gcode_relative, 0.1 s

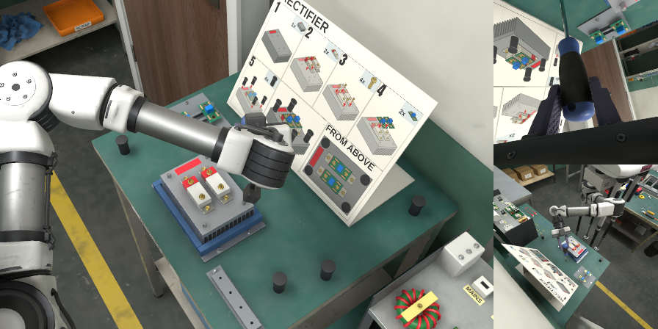R 674 297 171, 20 78 -59, -97 25 0, 34. Base. Camera 429 -288 906, 23 55 -80, 93 -38 0

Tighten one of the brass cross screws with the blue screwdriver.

G91 G1 X0.0 Y0.3 Z-0.7 A-2.1 B0.6 C0.0 S31.8
